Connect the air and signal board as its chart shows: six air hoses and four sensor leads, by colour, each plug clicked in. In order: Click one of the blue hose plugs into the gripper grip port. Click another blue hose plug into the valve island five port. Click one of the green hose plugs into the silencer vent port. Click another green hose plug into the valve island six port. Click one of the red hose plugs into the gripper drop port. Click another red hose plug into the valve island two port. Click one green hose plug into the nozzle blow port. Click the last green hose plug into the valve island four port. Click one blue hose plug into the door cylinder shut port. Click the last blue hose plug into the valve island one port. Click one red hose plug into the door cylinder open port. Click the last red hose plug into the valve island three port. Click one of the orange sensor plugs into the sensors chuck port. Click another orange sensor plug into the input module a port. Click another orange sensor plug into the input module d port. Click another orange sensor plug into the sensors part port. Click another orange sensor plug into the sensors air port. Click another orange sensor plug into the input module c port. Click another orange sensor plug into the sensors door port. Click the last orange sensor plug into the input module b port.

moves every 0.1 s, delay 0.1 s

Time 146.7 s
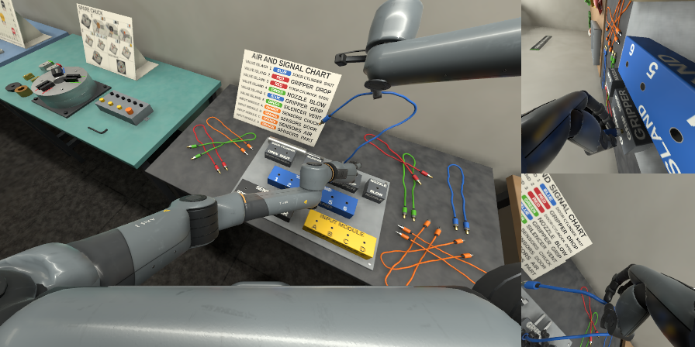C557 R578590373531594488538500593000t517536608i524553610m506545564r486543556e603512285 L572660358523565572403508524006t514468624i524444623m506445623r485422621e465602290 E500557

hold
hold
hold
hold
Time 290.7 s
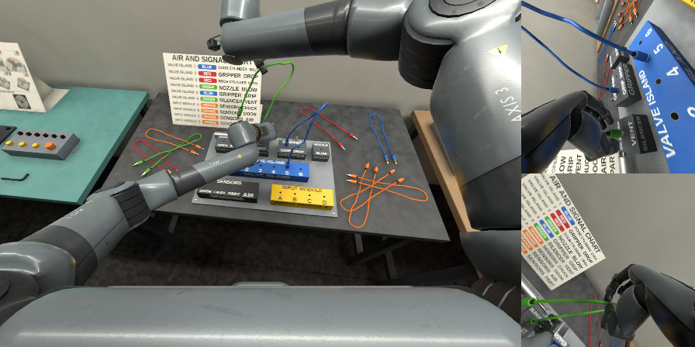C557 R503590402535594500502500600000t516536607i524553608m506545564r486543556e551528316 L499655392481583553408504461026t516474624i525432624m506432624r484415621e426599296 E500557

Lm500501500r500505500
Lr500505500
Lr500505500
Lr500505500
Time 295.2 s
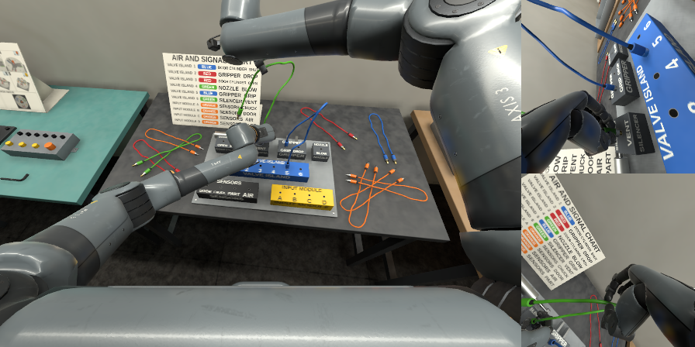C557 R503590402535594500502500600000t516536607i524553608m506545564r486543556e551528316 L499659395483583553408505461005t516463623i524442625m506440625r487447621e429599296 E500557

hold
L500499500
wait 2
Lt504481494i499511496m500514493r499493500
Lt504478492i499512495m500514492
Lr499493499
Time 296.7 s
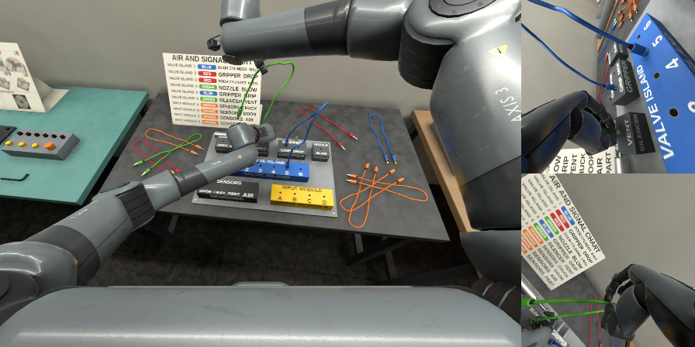C557 R503590402535594500502500600000t516536607i524553608m506545564r486543556e551528315 L499659395482583553408505461006t516465624i524442624m506442624r485425622e429599296 E500557

L497505499496501496500
L499505502493499500500
L501507500497498505500
L502508497504499506500
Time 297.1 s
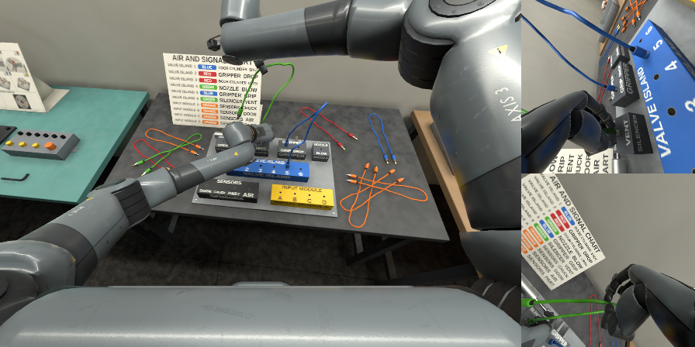C557 R503590402535594500502500600000t516536607i524553608m506545564r486543556e551528316 L499659395487586549408508462006t515465624i524443624m506442624r485425622e428597298 E500557

L499509495508500502500
L497509495509501497500
L494510496505502492500
L494510498499503490500
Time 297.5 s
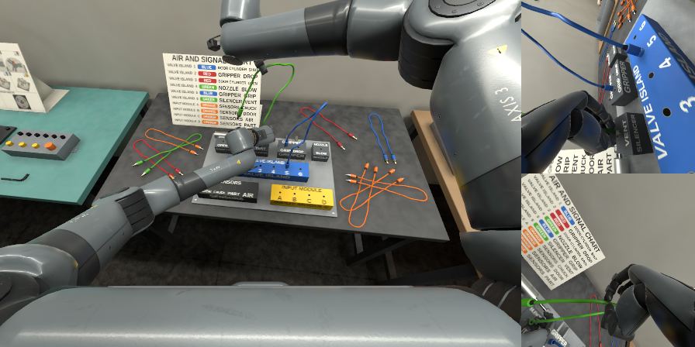C557 R502590402535594500502500600000t516536607i525553608m506545564r486543556e551528316 L499660394485580558408510463006t515465624i524443624m506442624r485425622e428602293 E500557

L495510501493502493500t505479493r499494499
L496511503489501498500t505480493
L497512503489499504500m500513494
L499513502492497508500t505481494
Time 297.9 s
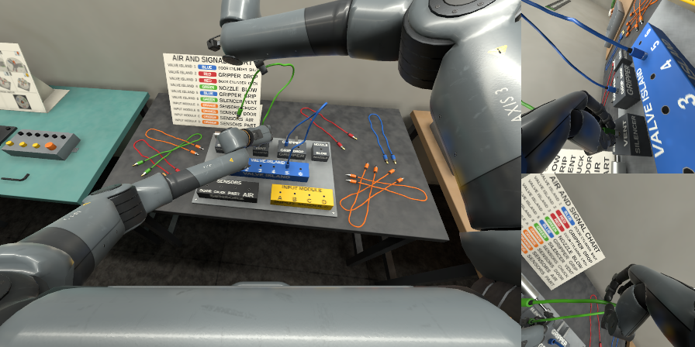C557 R503590403535594500502499600000t516536607i524553608m506545564r486543556e551528317 L498660395496584554408517465006t514464623i524443624m506441624r485421621e425598297 E500557

L501514500498496510500
L501514498503497509500i499510496
L498514497503500502500
L495512497502502495500
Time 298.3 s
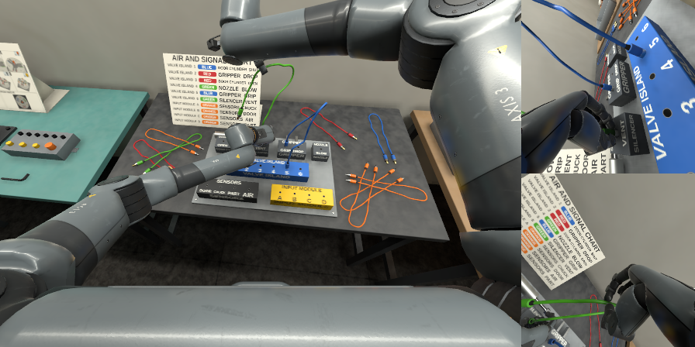C557 R502590403535594500502500600000t516536607i524553608m506545564r486543556e551528316 L499661395484584551408506461006t513466624i524444623m506442623r484419621e428597298 E500557

hold
L496510498499500499500
L497505499
L498499499
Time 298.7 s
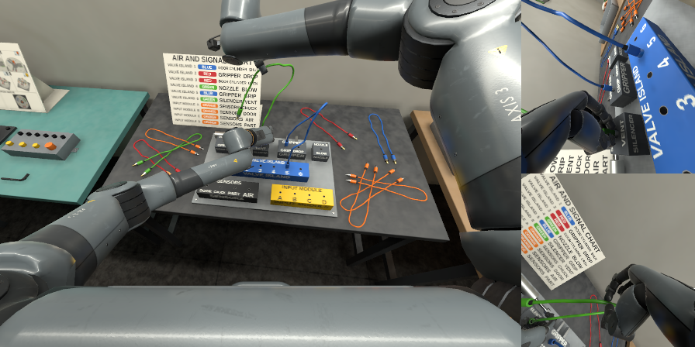C557 R503590403535594500502500600000t516536607i524553608m506545564r486543556e551528316 L499661395489583554408512464005t513465624i524444623m506441624r484419621e427599296 E500557

L498499499
L499499499
hold
hold
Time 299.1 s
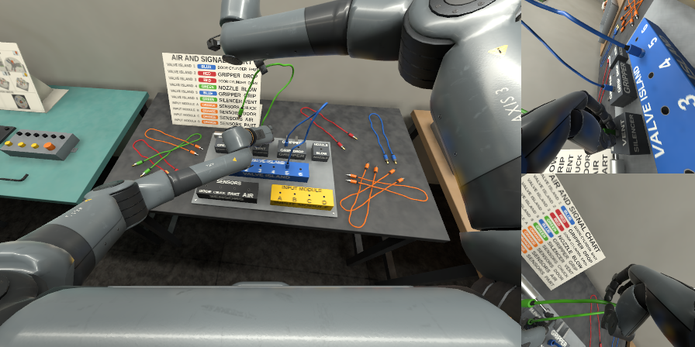C557 R502590402535594499502500600000t516536607i524553608m506545564r486543556e551528315 L498661394488584553408511463006t514465624i524444623m506441624r484419621e426598296 E500557

hold
hold
hold
hold
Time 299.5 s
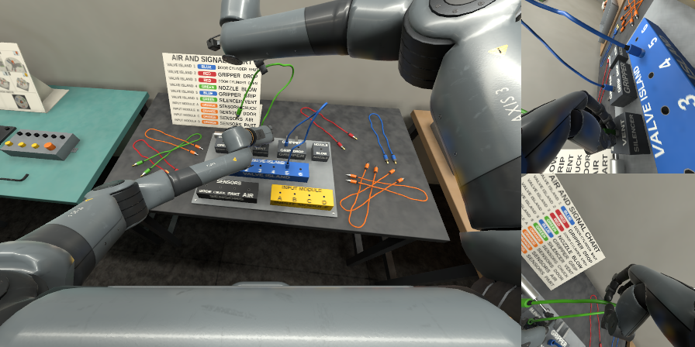C557 R502590402535594500502500600000t516536607i525553608m506545564r486543556e551528315 L498661394488584553408511463006t514465624i524444623m506441624r484419621e426598296 E500557

hold
hold
hold
hold
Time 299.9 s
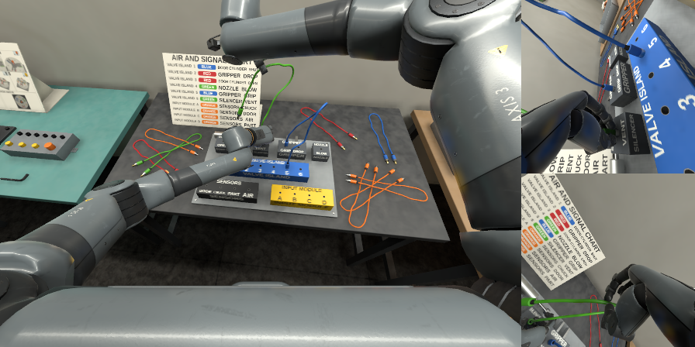C557 R502590402535594499502500600000t516536607i524553608m506545564r486543556e551528315 L498661394488584553408511463006t514465624i524444623m506441624r484419621e426598296 E500557

hold
hold
hold
hold
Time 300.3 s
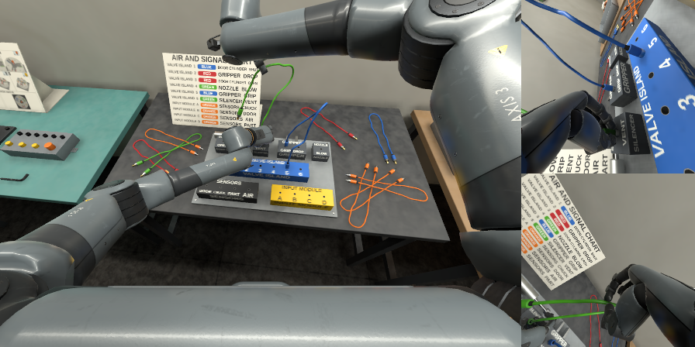C557 R502590402535594499502500600000t516536607i524553608m506545564r486543556e551528315 L498661394488584553408511463006t514465624i524444623m506441624r484419621e426598296 E500557

hold
hold
hold
hold
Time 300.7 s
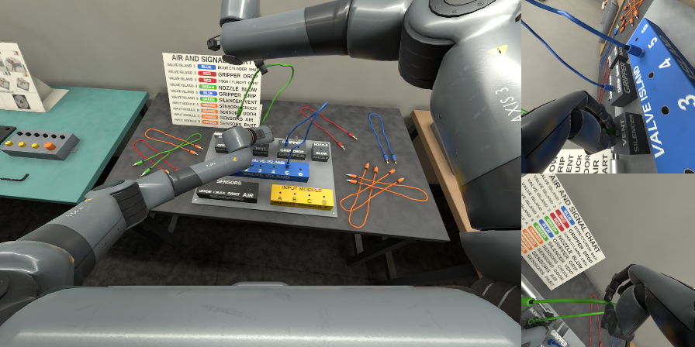C557 R502590402535594499502500600000t516536607i524553608m506545564r486543556e551528315 L498661394488584553408511463006t514465624i524444623m506441624r484419621e426598296 E500557

hold
hold
hold
hold
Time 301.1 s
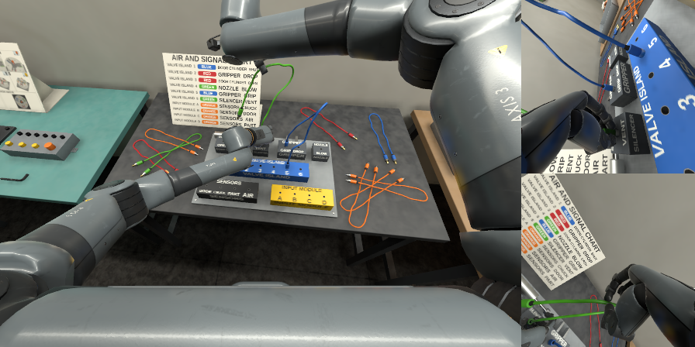C557 R502590402535594499502500600000t516536607i524553608m506545564r486543556e551528315 L498661394488584553408511463006t514465624i524444623m506441624r484419621e426598296 E500557

hold
hold
hold
hold
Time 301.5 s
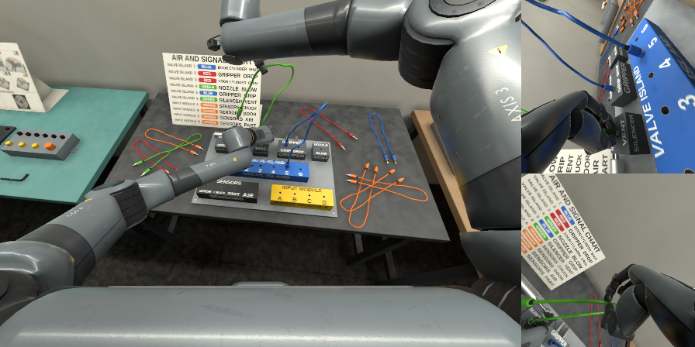C557 R502590402535594499502500600000t516536607i524553608m506545564r486543556e551528315 L498661394488584553408511463006t514465624i524444623m506441624r484419621e426598296 E500557

hold
Lt504483495i499508497m500511495
L500500500t502493498i500503499m500505498
L500499500t500501500i500499500m500499500
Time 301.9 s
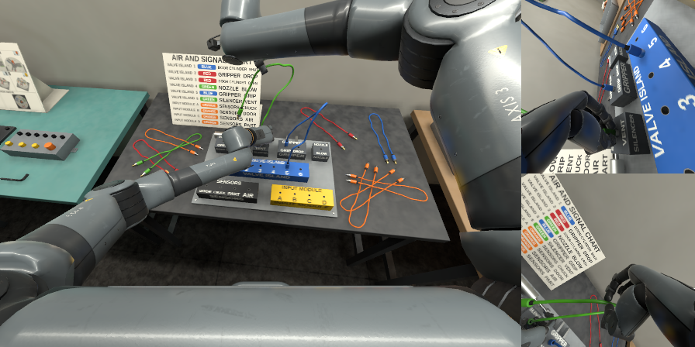C557 R502590402535594499502500600000t516536607i524553608m506545564r486543556e551528315 L498661394488584553408511463006t514465624i524444623m506441624r484419621e426598296 E500557

L500498499t500501500i500499500r500499500
L500496497t500502500i500498500m500498500r500497500
L501493494t500502500i500498500m500498500r500496500
L502489489t500505500i500496500m500496499r500495500e489499497
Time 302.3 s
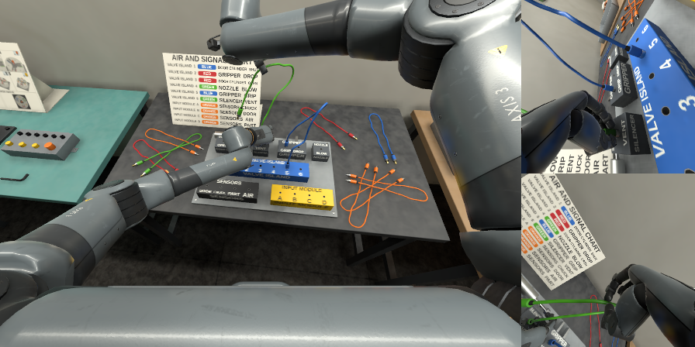C557 R502590402535594499502500600000t516536607i524553608m506545564r486543556e551528315 L499660393488584553408511463010t514467624i525442624m506439625r484418621e425598296 E500557

L503484484t501509500i501490501m500491499r499491500e486499496
L504480479t502508499r499494500e484500493
R501500499 L505478475m500496500r500498500e484500491
R505503494500496499500 L505476471500501500500r500502500e482499491
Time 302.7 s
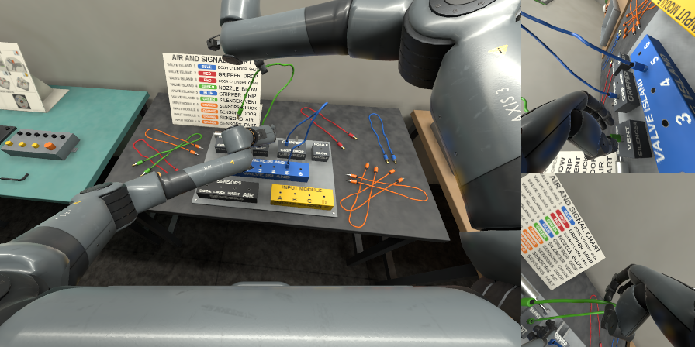C557 R503590402535594500502500600000t516536607i524553608m506545564r486543556e551528315 L500653387489584553408511463026t515475624i525433625m506430624r484410621e420598294 E500557

R510506488500492498500 L505474468501502500500t501500500i500499500r500504500e480497491
R512507484500490498500 L502473464502506501500r500505500e476493491
R514508483500489498500 L498474460502510503500r500505500e471489491
R517511478500486498500e534491492 L494475458503513503500r500505500e467484490
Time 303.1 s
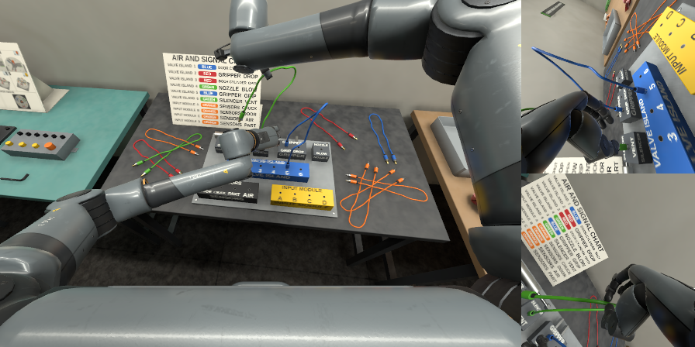C557 R506593398537593503492500600000t516536607i524553608m506545564r486543556e559526314 L502642373491583555406511468029t516476623i526431625m506430624r484413621e410597290 E500557

R521514472500483497500e540490488 L491475457504515503500r500504500
R524515469501481496500 L490475456504516503500r500504500
R525516469501480496500 L491477456504516503500r500504500
R525515469501481496500 L493481465503513503500r500505500
